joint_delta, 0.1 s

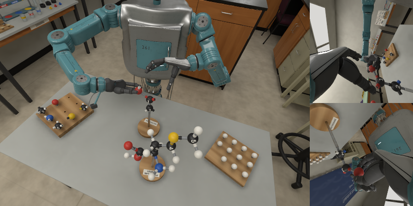R joints 85 42 -91 86 -16 65 -29, 470 -36 276, 23 97 10, -86 25 -45, 28, tips 15 25 125, 24 68 126, 7 69 126. L joints 45 30 -20 122 89 -67 -52, 435 52 324, 47 -56 -69, 26 83 -50, 96, tips 15 12 123, 24 -105 124, 6 -106 125. Torso joints 354. Base. Camera 951 66 779, -64 -3 -77, -10 99 5

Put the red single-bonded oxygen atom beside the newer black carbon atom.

R467500518492513505456485t501509498i499495499m500496499 Lt500500500i500501500m500499500 B500500500
